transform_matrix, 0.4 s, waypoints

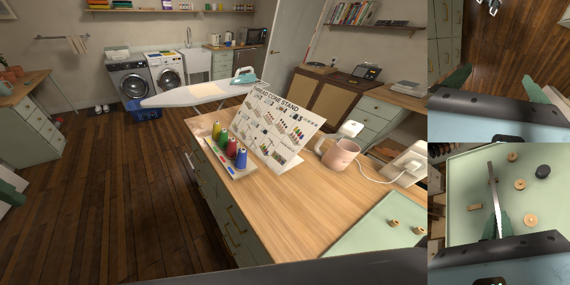R -30 -562 35, -25 61 -75, 93 38 -1, 11. L 280 396 311, 0 -1 -100, -43 90 0, 110. Base. Camera 147 -7 565, 74 -7 -67, -10 -100 0
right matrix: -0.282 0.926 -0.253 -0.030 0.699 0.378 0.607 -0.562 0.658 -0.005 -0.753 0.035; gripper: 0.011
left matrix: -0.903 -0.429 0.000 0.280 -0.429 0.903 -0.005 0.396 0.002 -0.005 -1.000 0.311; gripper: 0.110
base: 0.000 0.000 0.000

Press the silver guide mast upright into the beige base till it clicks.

right matrix: -0.294 0.922 -0.251 -0.027 0.696 0.386 0.605 -0.560 0.655 0.003 -0.756 0.052; gripper: 0.000
left matrix: -0.903 -0.429 0.000 0.281 -0.429 0.903 -0.005 0.396 0.002 -0.004 -1.000 0.311
